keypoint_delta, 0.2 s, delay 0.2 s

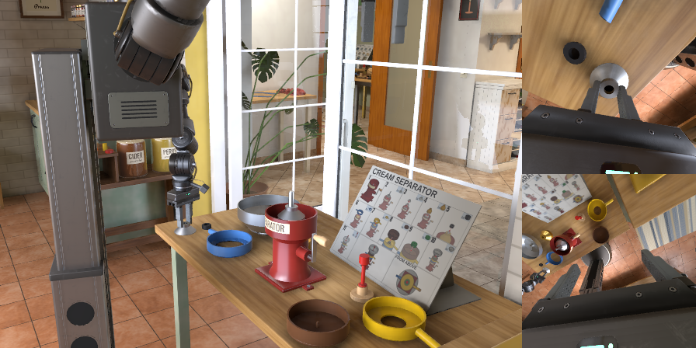R 222 14 970, 0 100 0, 25 0 -97, 110. L -264 645 1645, 0 100 0, -60 0 -80, 31. Base. Camera 678, 0 28 96, 100 0 0

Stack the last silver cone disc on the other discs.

R500500501 L525453489506500508495500492 B500500500
